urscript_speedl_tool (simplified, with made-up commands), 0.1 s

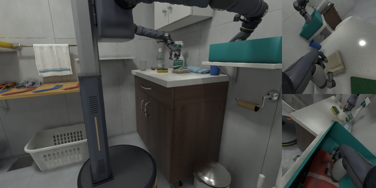R 492 29 755, 7 98 -18, -32 19 93, 1, tips 17 35 106, 19 58 106, 6 45 64, -10 42 57, -22 42 52. L 279 39 1196, 10 99 5, -48 0 88, 24, tips 17 -20 106, 16 -75 108, 6 -43 74, -10 -40 66, -22 -39 59. Base. Camera 1000, -1 26 97, 100 3 0

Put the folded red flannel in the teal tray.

right: speedl(in_tool([0.000, 0.018, -0.001, 0.00, 0.00, 0.00]), a=5)
right: rq_move(190)
right: set_thumb([-0.006, -0.057, -0.004])
right: set_index([-0.010, 0.054, 0.001])
right: set_middle([0.000, 0.003, 0.012])
right: set_ring([0.001, -0.005, 0.019])
right: set_little([0.000, 0.000, 0.021])
left: speedl(in_tool([0.000, 0.000, 0.000, 0.00, 0.00, 0.00]), a=5)
left: rq_move(189)
left: set_thumb([0.000, 0.000, 0.000])
left: set_index([0.000, 0.000, 0.000])
left: set_middle([0.000, 0.000, 0.000])
left: set_ring([0.000, 0.000, 0.000])
left: set_little([0.000, 0.000, 0.000])
set_base([0.000, 0.000, 0.00])
